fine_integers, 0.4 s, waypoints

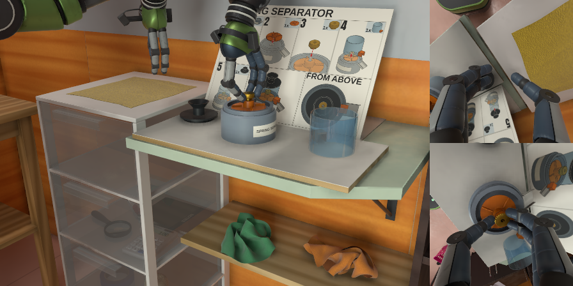R 658 19 109, 21 3 -98, 96 17 21, 17, tips 0 -18 144, 12 15 146, -12 17 146. L 573 273 137, 0 0 -100, 26 97 0, 32, tips 0 25 145, 12 -24 147, -12 -24 146. Camera 88 -741 354, 50 79 -35, 84 -54 -2
65827,1905,10880,19256,22826,2374,1728,0,-1837,14438,1152,1550,14611,-1152,1653,14591,57297,27265,13667,4126,31143,-45,3239,0,2534,14520,1152,-2387,14657,-1151,-2444,14642

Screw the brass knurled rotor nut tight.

65773,2193,10880,25309,15322,1589,297,0,-819,14042,1151,790,14363,-1151,1001,14322,57279,27308,13663,4215,31141,-3,3205,0,2552,14559,1152,-2424,14686,-1152,-2484,14671
